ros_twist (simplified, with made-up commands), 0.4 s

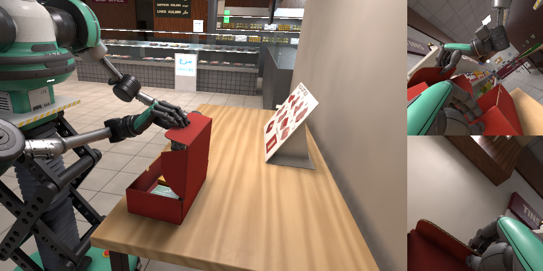R 494 -15 245, 96 -9 -28, 27 -3 96, 0, tips 16 40 124, 24 51 125, 5 52 124, -12 52 121, -26 56 108. L 427 123 80, -1 -75 -66, 3 66 -75, 7, tips 15 -36 124, 21 -59 126, 4 -59 126, -13 -58 122, -28 -60 109. Base. Camera 663 -644 487, -16 91 -39, 98 19 4

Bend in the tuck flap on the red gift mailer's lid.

right_twist: {linear: {x: -0.001, y: 0.001, z: -0.044}, angular: {x: -0.03, y: -0.18, z: 0.01}}
right_gripper: {position: 0.001}
right_thumb: {thumb_x: -0.006, thumb_y: -0.064, thumb_z: 0.028}
right_index: {index_x: 0.011, index_y: 0.033, index_z: 0.013}
right_middle: {middle_x: 0.000, middle_y: 0.016, middle_z: 0.005}
right_ring: {ring_x: -0.003, ring_y: 0.023, ring_z: 0.009}
right_little: {little_x: 0.001, little_y: 0.007, little_z: -0.001}
left_twist: {linear: {x: 0.000, y: 0.000, z: 0.000}, angular: {x: 0.00, y: 0.00, z: 0.00}}
left_gripper: {position: 0.000}
left_thumb: {thumb_x: 0.000, thumb_y: 0.000, thumb_z: 0.000}
left_index: {index_x: 0.001, index_y: 0.003, index_z: 0.000}
left_middle: {middle_x: -0.001, middle_y: 0.003, middle_z: -0.002}
left_ring: {ring_x: 0.000, ring_y: 0.000, ring_z: 0.000}
left_little: {little_x: 0.000, little_y: 0.000, little_z: 0.000}
cmd_vel: {linear: {x: 0.000, y: 0.000}, angular: {z: 0.000}}
